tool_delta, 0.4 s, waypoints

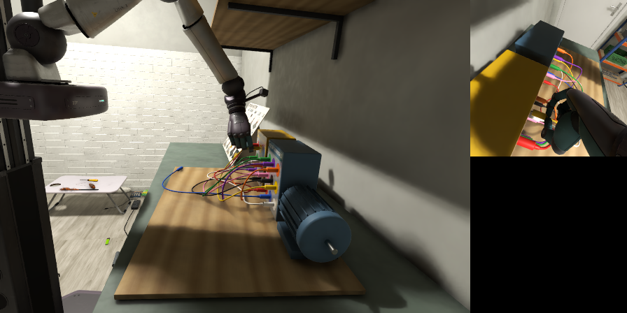R 60 204 833, 25 94 23, 1 23 -97, 0, tips 18 38 106, 22 53 108, 6 45 63, -10 43 56, -22 42 51. Base. Camera 1154, 2 26 97, 100 -6 0

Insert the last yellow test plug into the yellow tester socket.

R513499501500500500500t500507496i498493496m500500500r500500500l500500500 B499500500
